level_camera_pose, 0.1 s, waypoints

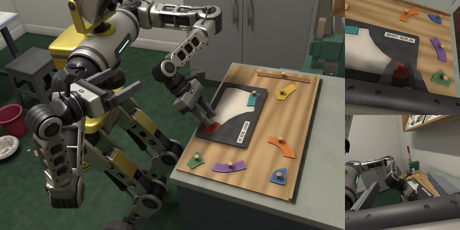R -184 473 674, 71 7 70, 70 -10 -71, 110. L 29 739 797, 60 75 -28, -42 0 -91, 32. Base. Camera 809, -8 66 74, 99 12 0
R454618418571507570570490429110 L507685449560575472458500409032 B500500500

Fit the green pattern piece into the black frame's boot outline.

L503683444555575463444500417032
